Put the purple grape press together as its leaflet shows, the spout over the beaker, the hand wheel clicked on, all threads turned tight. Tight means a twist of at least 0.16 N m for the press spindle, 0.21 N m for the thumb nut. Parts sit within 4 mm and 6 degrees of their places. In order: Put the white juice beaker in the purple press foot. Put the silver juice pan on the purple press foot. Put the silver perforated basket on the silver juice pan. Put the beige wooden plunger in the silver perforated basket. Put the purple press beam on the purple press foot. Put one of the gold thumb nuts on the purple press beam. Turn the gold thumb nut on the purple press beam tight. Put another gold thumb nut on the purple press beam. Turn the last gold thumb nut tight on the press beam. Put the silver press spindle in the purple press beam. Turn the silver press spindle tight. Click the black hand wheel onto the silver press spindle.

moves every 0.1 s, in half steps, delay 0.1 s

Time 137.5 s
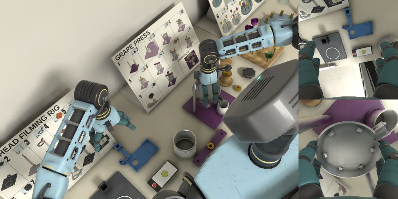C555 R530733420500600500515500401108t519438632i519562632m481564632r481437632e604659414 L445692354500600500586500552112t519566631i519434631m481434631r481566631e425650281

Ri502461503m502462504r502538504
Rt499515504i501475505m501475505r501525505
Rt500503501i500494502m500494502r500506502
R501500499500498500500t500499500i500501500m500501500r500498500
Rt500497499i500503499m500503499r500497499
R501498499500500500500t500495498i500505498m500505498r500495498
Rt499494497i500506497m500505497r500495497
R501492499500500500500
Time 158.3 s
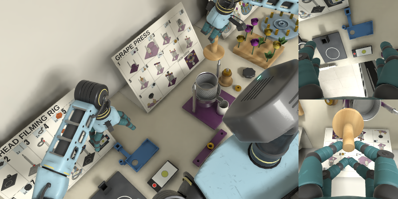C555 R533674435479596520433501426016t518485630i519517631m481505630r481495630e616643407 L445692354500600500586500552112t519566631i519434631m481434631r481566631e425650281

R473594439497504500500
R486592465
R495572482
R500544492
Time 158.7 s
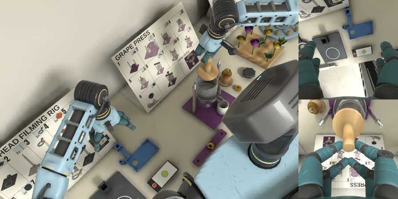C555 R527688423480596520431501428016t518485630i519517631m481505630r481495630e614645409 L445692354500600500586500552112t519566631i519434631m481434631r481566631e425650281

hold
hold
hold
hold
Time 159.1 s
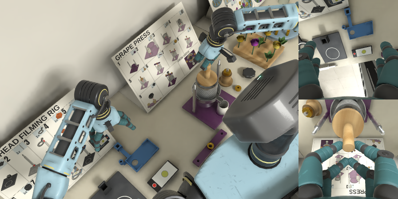C555 R527693423480596519431500427016t518485630i519517631m481505630r481495630e614647409 L445692354500600500586500552112t519566631i519434631m481434631r481566631e425650281

hold
R503502500
R503504500499500501500
R503508500
R501510499
R501512499
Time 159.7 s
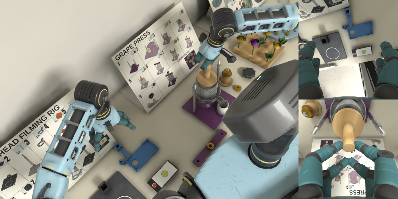C555 R527694423480596518431499427016t518485630i519517631m481505630r481495630e614647410 L445692354500600500586500552112t519566631i519434631m481434631r481566631e425650281

R501514499
R501514499
R501514499
R501514499
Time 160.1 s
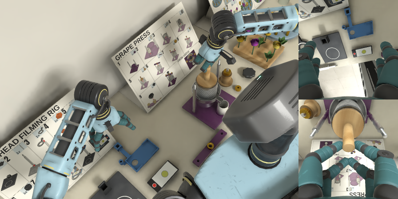C555 R527696423479596518431499427016t518485630i519517631m481505630r481495630e614648410 L445692354500600500586500552112t519566631i519434631m481434631r481566631e425650281

R501514499
R503514497
R503512497
R501512499
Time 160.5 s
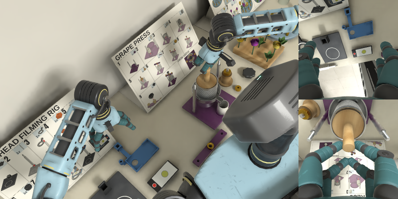C555 R527699423480596518431499427016t518485630i519517631m481505630r481495630e614649410 L445692354500600500586500552112t519566631i519434631m481434631r481566631e425650281

R501512499
R501514499
R501514499
R501514499
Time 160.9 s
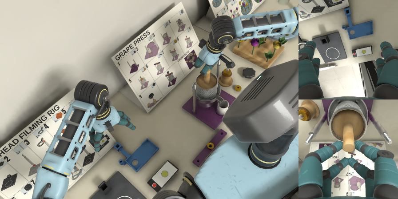C555 R527701423479596518431499427016t518485630i519517631m481505630r481495630e615650410 L445692354500600500586500552112t519566631i519434631m481434631r481566631e425650281

R501514499
R503514497
R501514499
R501512499
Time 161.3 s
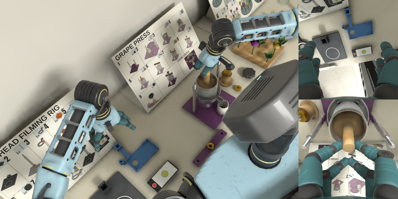C555 R527704423480596518431499427016t518485630i519517631m481505630r481495630e615651410 L445692354500600500586500552112t519566631i519434631m481434631r481566631e425650281

R501512499
R503512497e497498500
R503514497
R501514499
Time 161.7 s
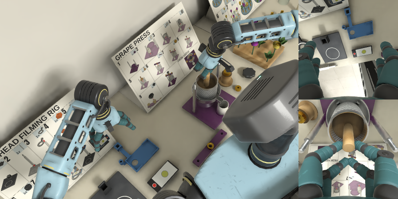C555 R527706423480596518431499427016t518485630i519517631m481505630r481495630e615652410 L445692354500600500586500552112t519566631i519434631m481434631r481566631e425650281

R501514499
R501514499
R501512499
R501512499
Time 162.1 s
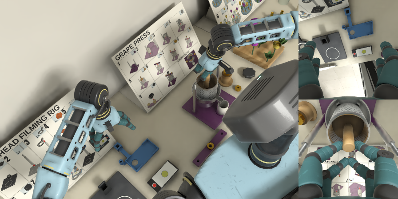C555 R527709423479596518431499427016t518485630i519517631m481505630r481495630e615652411 L445692354500600500586500552112t519566631i519434631m481434631r481566631e425650281

R501512499
R501514499
R501514499
R501514499
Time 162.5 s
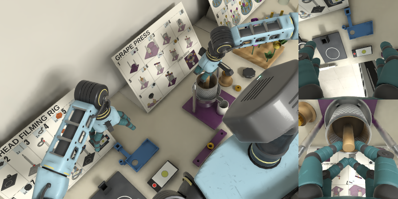C555 R527711423480596518431499427016t518485630i519517631m481505630r481495630e614653411 L445692354500600500586500552112t519566631i519434631m481434631r481566631e425650281

R503514497
R503512497
R503508497t500515494i500474487
R501506499
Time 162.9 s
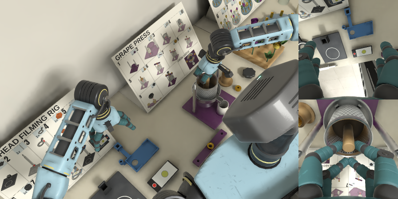C555 R527714423479596518431499427016t518485630i519517631m481505630r481495630e614654411 L445692354500600500586500552112t519566631i519434631m481434631r481566631e425650281

R501504499
R501504499
R501504499
R501506499
R501498499
